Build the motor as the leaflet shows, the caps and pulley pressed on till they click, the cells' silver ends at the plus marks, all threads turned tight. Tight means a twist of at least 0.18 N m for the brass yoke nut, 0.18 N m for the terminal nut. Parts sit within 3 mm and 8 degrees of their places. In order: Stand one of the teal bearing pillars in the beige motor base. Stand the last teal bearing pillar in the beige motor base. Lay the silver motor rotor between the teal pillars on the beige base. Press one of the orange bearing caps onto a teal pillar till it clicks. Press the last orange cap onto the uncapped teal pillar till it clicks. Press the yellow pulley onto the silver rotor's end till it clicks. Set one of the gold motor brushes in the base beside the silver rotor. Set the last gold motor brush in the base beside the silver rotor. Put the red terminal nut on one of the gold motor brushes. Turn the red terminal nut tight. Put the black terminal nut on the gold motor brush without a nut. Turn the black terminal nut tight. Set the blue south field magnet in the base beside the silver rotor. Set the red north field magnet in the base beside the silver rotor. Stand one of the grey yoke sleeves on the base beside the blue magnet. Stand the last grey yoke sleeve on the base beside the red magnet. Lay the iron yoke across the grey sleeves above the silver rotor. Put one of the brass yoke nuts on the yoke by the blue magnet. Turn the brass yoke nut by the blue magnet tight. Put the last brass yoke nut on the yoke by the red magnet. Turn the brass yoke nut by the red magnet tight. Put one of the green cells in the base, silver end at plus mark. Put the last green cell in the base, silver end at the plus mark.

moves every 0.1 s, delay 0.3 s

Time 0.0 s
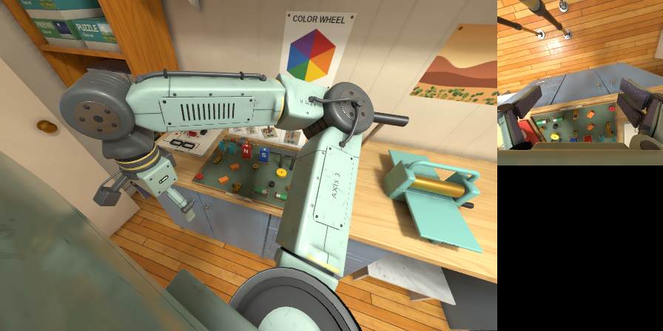C546 R451587301500600500415500553120e538541319

hold
B500501500
B500504501
B501509503
B501514505
B502518506
B502521507
B502525508
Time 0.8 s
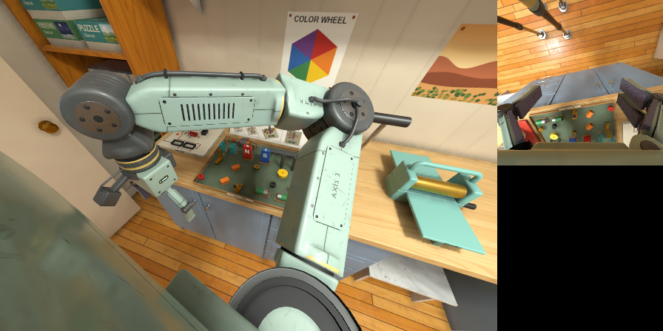C546 R451587301500600500415500553120e537541320

B502529510
B502532511
B503534512
B503537512
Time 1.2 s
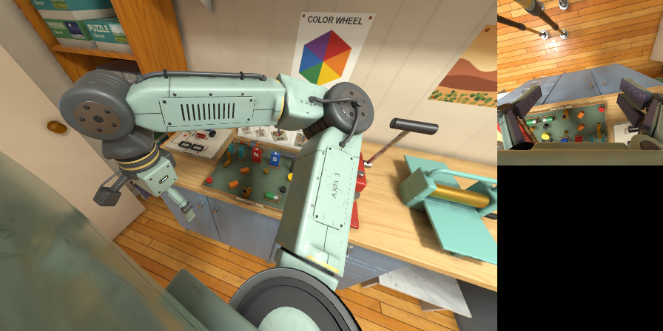C546 R451587301500600500415500553120e536541321

B503539513
B503541514
B503543514
B503543514
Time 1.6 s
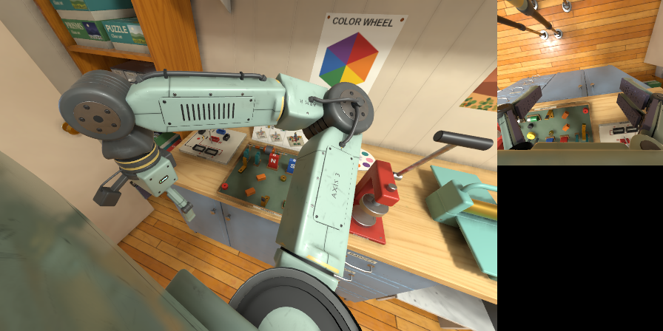C546 R451587301500600500415500553120e536541321

B503543515
B503543515
B503543514
B504543514
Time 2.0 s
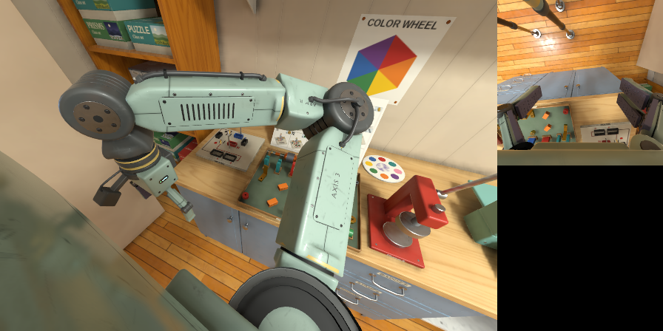C546 R451587301500600500415500553120e535541321

B503541514
B503539513
B503536512
B503535512
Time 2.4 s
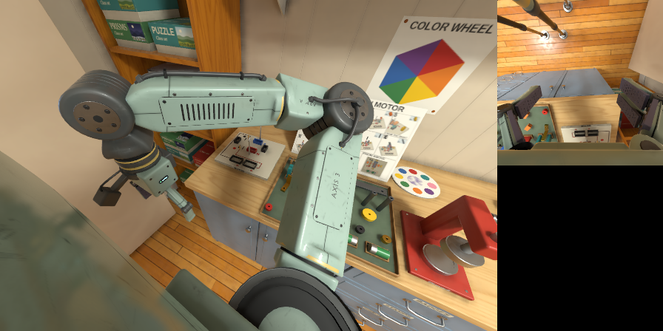C546 R451587301500600500415500553120e536541321

B502531511
B502528509
B502525508
B502521507
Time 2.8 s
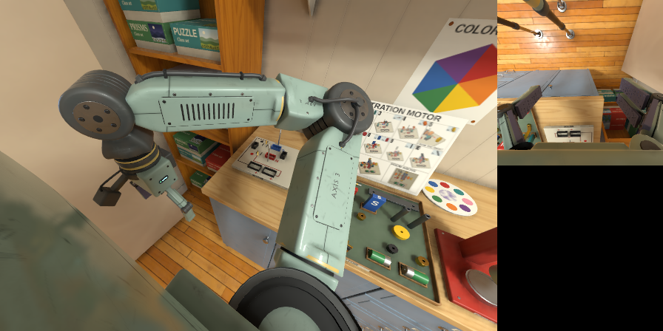C547 R451587301500600500415500553120e537541320

B501516506
B501512504
B501508503
B501504501
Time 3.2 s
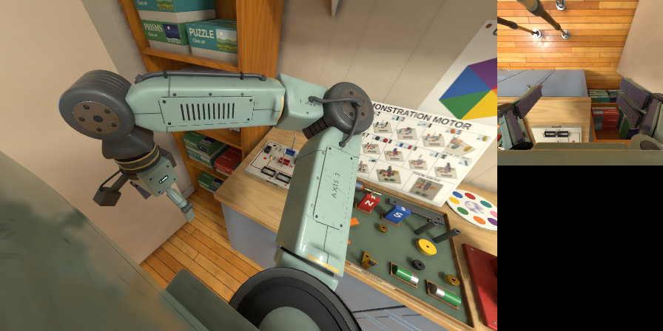C547 R451587301500600500415500553120e538541319

hold
hold
hold
hold
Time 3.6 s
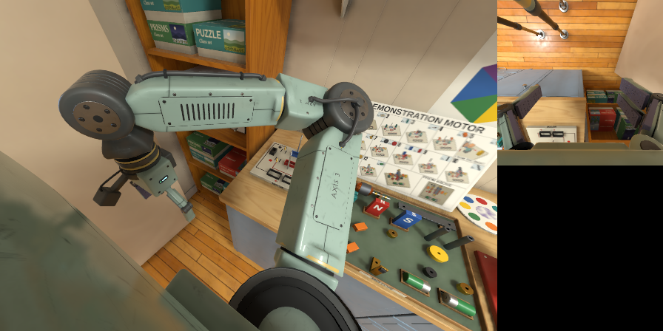C546 R451587301500600500415500553120e538541319

R504500501
R510499503
R523499507
R536499511500500500487
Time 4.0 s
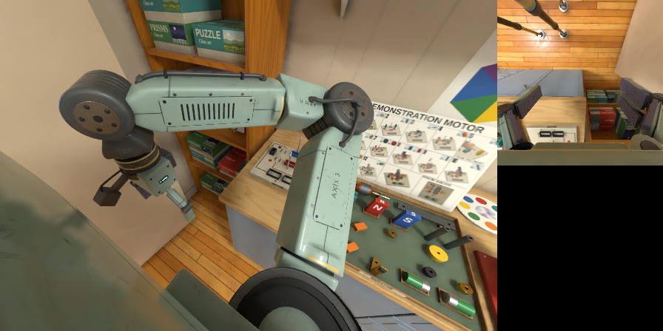C546 R452587301500600500415500553120e539542319

R546499513
R551500515500500500473e550515472
R552500515e553502458
R552500515500500499470e548498453
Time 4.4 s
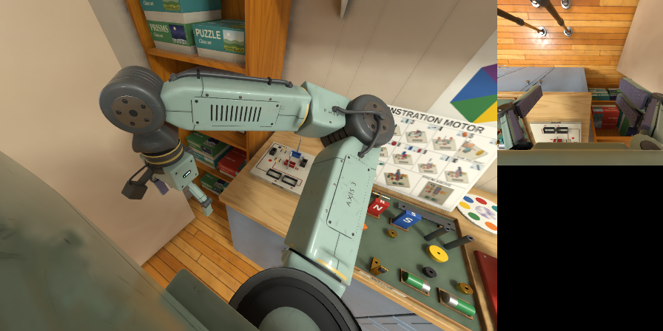C546 R466586305500600500415500553113e553548314

R553499515e542499451
R552500515500500499472e537501451
R551502515e531498449
R550503515500500499475e526499451
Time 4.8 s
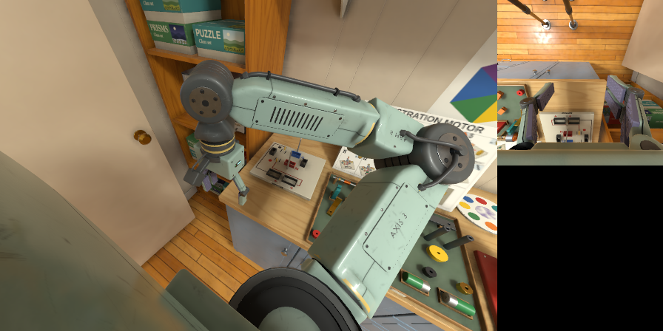C546 R489586311499600500415499553078e575550294

R551506516e522500452
R552511516500500499477e517503457
R553516516e513500457
R552519515e511504462
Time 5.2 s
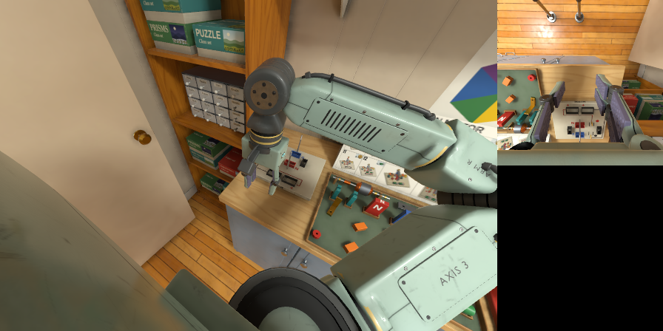C546 R514589318499600500415500553041e586550272

R551520515e511515471
R551522516e508512475
R552523516e505504475
R552522515e504507481
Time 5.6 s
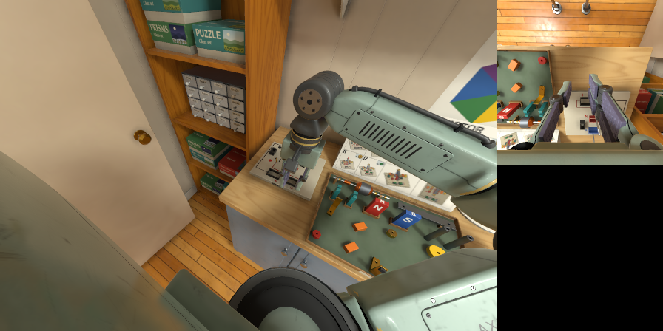C546 R534596324499600499415500553029e591554256

R552522516e505515488
R550522517e505518493
R551521516e503514497
R548518515
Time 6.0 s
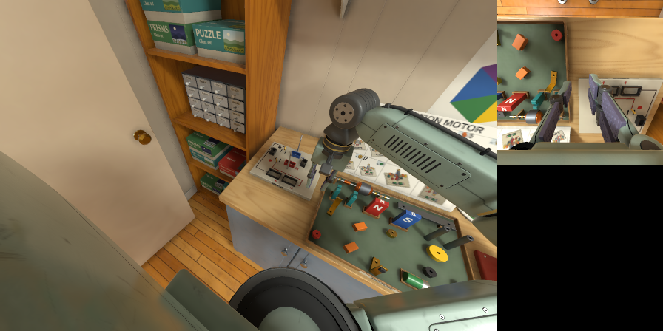C546 R557605330499600499415500553029e593558248

R540514513
R526510510
R514506506
hold
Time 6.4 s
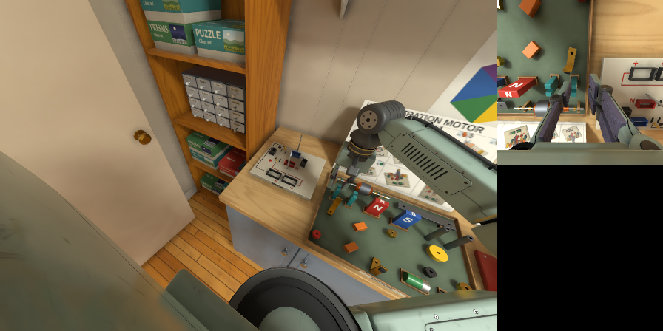C546 R579614335499600499415500553029e594564247

hold
hold
hold
hold
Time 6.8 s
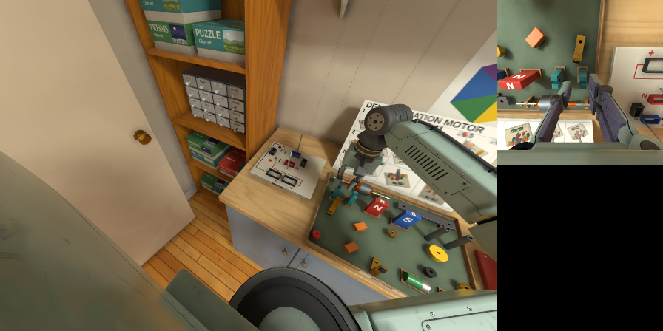C546 R581615336500600500415500553029e595565248

hold
R500502501
R499505502
R498510502500501500500
R498514502
R498517502e501507500
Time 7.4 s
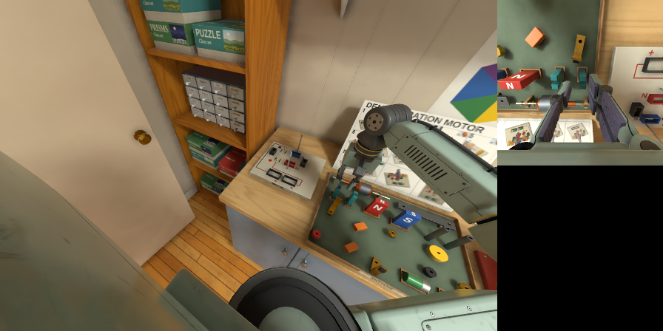C546 R581615337500600500415500553029e595566248

R499518501501500500500e501507498
R499515500e501507497
R500509500e501506498
R500504500e500502501
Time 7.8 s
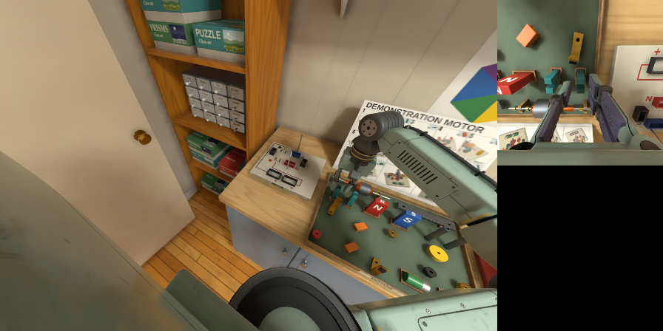C546 R580623338500600500416500554029e595569249

R500502500
hold
R501499500500500500477
hold
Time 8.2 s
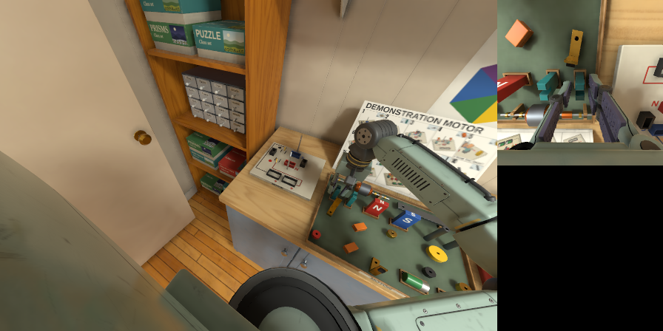C546 R580626338500600500416500554029e595571248

R500500500
hold
hold
hold
